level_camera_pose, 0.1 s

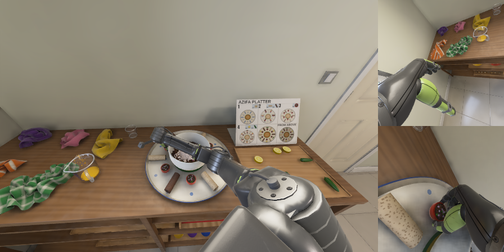R -134 580 551, 26 96 9, -31 0 95, 28, tips 14 17 124, 15 76 126, 7 44 69, -10 41 61, -22 40 55. L -510 146 -162, 0 100 0, 64 0 -77, 96, tips 15 12 123, 21 -106 124, 4 -106 125, -13 -107 122, -28 -104 102. Base. Head -40 37. Camera 614, 0 60 80, 100 0 0
R467645388526596509469500595028t500500500i500500500m500500500r500500500l500500500 L372537210500600500564500423096t500500500i500500500m500500500r500500500l500500500 B500500500 E500500

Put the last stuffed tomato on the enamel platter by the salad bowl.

R467645388526596509469500595031t500497500i500503500
